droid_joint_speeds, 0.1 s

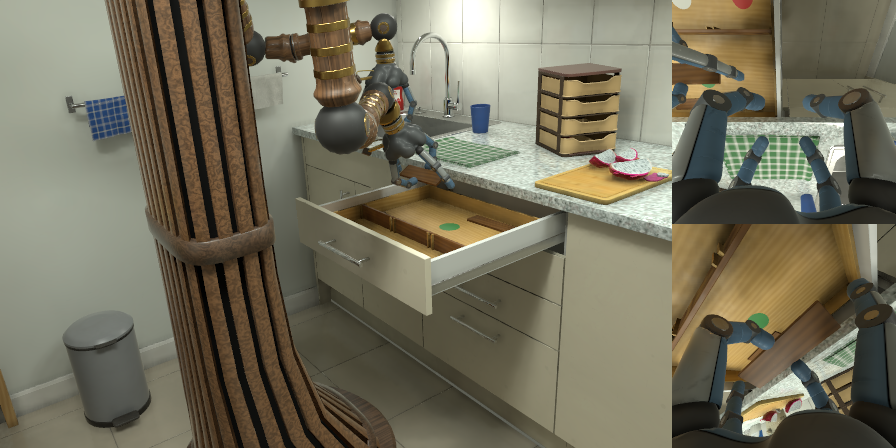R joints -94 -3 50 96 -19 -73 47, 552 58 927, 50 0 -87, 87 0 50, 40, tips 0 -31 162, 116 0 177, 0 29 162, -115 0 177. L joints 64 44 -93 104 45 -97 -7, 601 276 1051, 0 0 -100, -71 70 0, 80, tips 0 49 179, 50 0 179, 0 -50 179, -50 0 179. Torso joints 654. Base. Camera -485 -1205 1413, 47 81 -35, 85 -53 -8

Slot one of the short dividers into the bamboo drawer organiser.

[0.17, -0.29, -0.48, 0.14, -0.35, 0.24, 0.49, 0.87, 0.000, 0.000, 0.000, 0.000, 0.000, 0.000, 0.000, 0.000, 0.000, 0.000, 0.000, 0.000, -0.24, -0.04, 0.07, -0.04, -0.03, -0.03, 0.16, 0.59, 0.000, 0.000, 0.000, 0.000, 0.000, 0.000, 0.000, 0.000, 0.000, 0.000, 0.000, 0.000, 0.006, 0.000, 0.000, 0.00]
